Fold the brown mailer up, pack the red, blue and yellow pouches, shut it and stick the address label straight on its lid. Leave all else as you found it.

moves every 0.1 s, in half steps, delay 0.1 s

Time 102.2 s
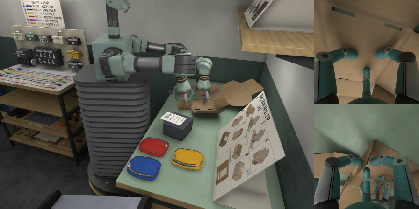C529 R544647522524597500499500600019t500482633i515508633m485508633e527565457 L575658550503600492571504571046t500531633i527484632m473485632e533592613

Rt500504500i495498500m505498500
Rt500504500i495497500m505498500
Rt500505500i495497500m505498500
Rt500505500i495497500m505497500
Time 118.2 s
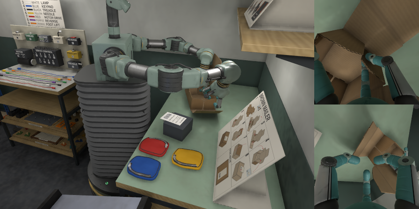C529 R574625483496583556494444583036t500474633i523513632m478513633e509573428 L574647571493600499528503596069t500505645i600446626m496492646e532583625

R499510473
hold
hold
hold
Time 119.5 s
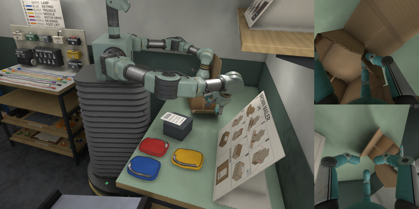C529 R574629480497578562495438578036t500474633i523513632m478513633e507578425 L574647571493600499528503596069t500505645i600446626m496492646e532583625

R489588486510508501500
R490578501511508500500
R493562521511506500500
R494530540511504500500
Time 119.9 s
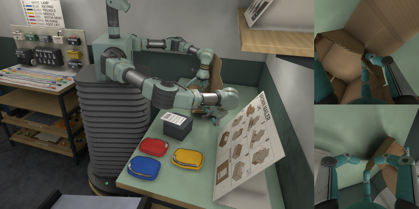C529 R573642478498575566499434575036t500474633i523513632m478513633e505585424 L574647571493600499528503596069t500505645i600446626m496492646e532583625

R497498551510502499500e507508510
R498466552507502499500
R497446551504500499500
R497438551503500500500
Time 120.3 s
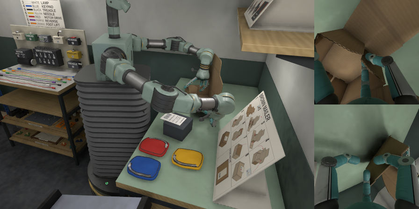C529 R572645485500571571500429571036t500474633i523513632m478513633e505588425 L574647571493600499528503596069t500505645i600446626m496492646e532583625

R496438552
R494444559
R493448564497500500500
R491456571494500500500
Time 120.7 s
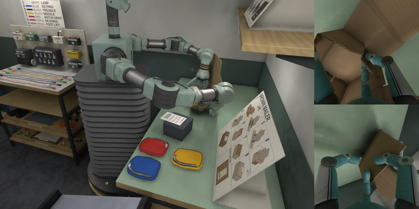C529 R572634495500570572500428570036t500474633i523513632m478513632e507583426 L574647571493600499528503596069t500505645i600446626m496492646e532583625

R491464574489500500500
R494484576480500500500
R497502576469500500500
R498520569463500500500m499501500
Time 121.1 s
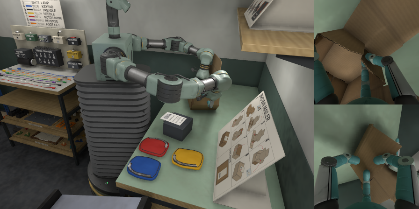C529 R571629506500574568500432574036t500474633i523513632m478513632e511579429 L574647571493600499528503596069t500505645i600446626m496492646e532583625

R497528557463500500500
R498524535475500500500
hold
Ri500500501
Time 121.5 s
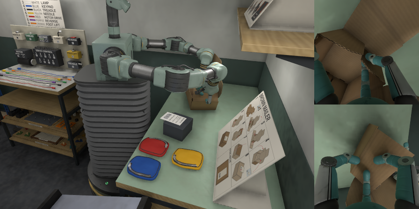C529 R571633515500586551500449586036t500474633i523513632m478513632e518574439 L574647571493600499528503596069t500505645i600446626m496492646e532583625

Rm499500501
hold
R497498503
R499500513496500499500
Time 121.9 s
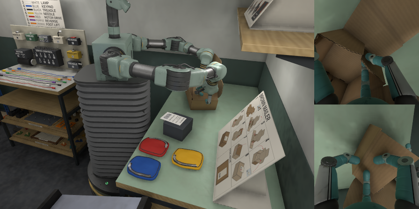C529 R571634516500587550500450587036t500474633i522513633m477513632e519574440 L574647571493600499528503596069t500505645i600446626m496492646e532583625

R497500523490500499500i500501501m500501501
R497504534486500500500
R497506537483500500500
R498512533483500500500
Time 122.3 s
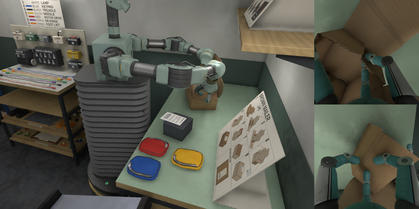C529 R571635520500590544500456590036t500474633i522513633m477513633e522571444 L574647571493600499528503596069t500505645i600446626m496492646e532583625

R497516528483500500500i500501500m500500501
R499514518
Ri501501500
Rm500501501
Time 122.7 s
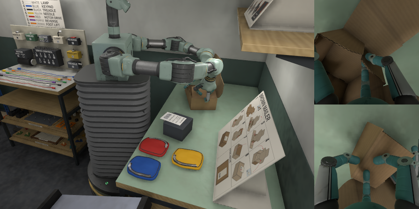C529 R571637523500593538500462593035t500474633i522513632m478512632e524570449 L575647571493600499528503596069t500505645i600446626m496492646e532583625

Ri501501501
hold
Rt500496500i505503501m495503501
R497504506497500500500t500495500i506504501m494504501
R496506507494500500500i507504501m493505501
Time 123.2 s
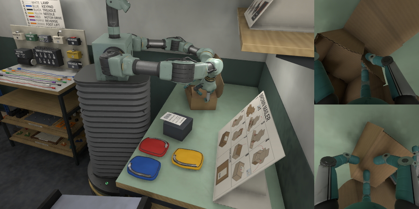C529 R571637523500593537500463593039t500471633i523514631m477513632e524570449 L574647571493600499528503596069t500505645i600446626m496492646e532583625

R497506508i506504502m493505502
R496508510493500501500i505503502
R496510510493498501500i505503502m495503502
R497514511490498501500i504503503
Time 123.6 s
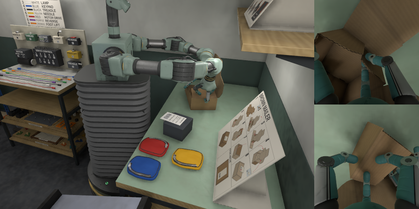C529 R571637524500594535500465594045t500469633i526515631m473516632e525569451 L574647571493600499528503596069t500505645i600446626m496492646e532583625

R497522511486500500500m496503503
R497530514480500500500i503502503m497503503
R497538514475500500500
R497542511475500500500m498501503
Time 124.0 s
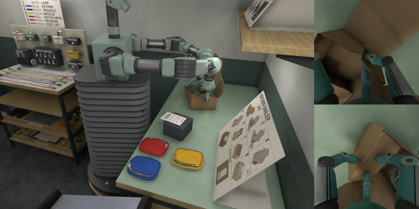C529 R571640525500596527500473596048t500469633i527517632m472517633e527568455 L574647571493600499528503596069t500505645i600446626m496492646e532583625

R497542506476500501500m499500502
R499540501477500500500i501499502m500499501
R497538500480500500500t500503499i493495498m507495498
R499538499480500500500t500509496i484489492m516489492
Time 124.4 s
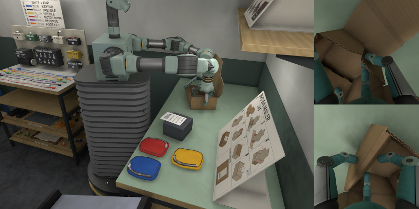C529 R571647526500599513500487599051t500469633i529518634m471518635e530568464 L574647571493600499528503596069t500505645i600445626m496492646e532583625

R499536499484500499500t500515493i477485485m523485486
R499534499487500499500i483489488m517489488
R497524503t500513497i491494496m509494496
Rt500507501i502500505m498500504
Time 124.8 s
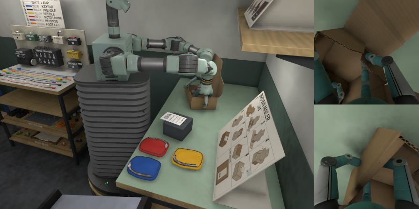C529 R571653525500600504500496600012t500479628i508506622m491506623e531569469 L574647571493600499528503596069t500505645i600446626m496492646e532583625

Rt500503502i507503509m493503508
Rt500501501i508503507m492503506
R496504507t500500501m494502503
Rt500500502i503502501m496502502
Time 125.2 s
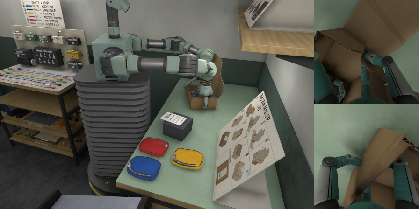C529 R571654525500600503500497600021t500479630i515509630m485509630e532570470 L574647572493600499528503596069t500505645i600446626m496492646e532583625

Rt500499501i502502500m497502501
Rt500499501i502502500
Ri503501501m497501501
hold
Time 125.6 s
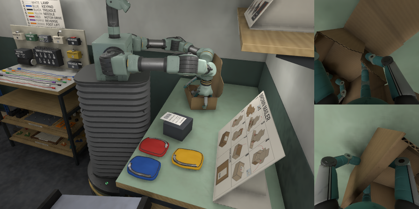C529 R571654526500600503500497600027t500476632i517511631m482511631e532570471 L574647572493600499528503596069t500505645i600446626m496492646e532583625

Rt500502500
Rt500507497i494496496m506496496
Rt500514493i485491489m515490489
R500498500t500520488i478487482m522487482
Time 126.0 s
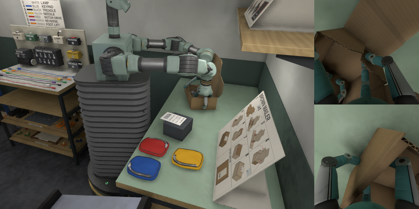C529 R571654526500600503500497600024t500477631i515510630m484510630e532570471 L574647572493600499528503596069t500505645i600446626m496492646e532583625

R500498503501498501500t500519488i484490488m516490488
Rt500519489i488492493m513492492
R501496504500498500500
Rt500520488i486492491m514492490
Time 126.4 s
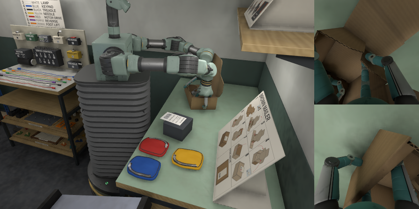C529 R571654525500600503499497600006t500483632i506504625m493504626e532570470 L574647572493600499528503596069t500505645i600447626m496492646e532583625

Rt500519486i486491489m515491488
R499500504i486491487
Rt500519485i486491488
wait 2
B499498500
B497490501
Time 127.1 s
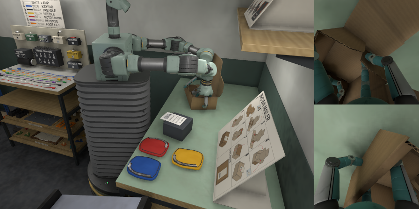C529 R571654525500600503499497600006t500483633i506504626m493505627e532570471 L574647572493600499528503596069t500505645i600447626m496492646e532583625

B492476503
B487461504
R493500484503500500500 B483451504
B482446505
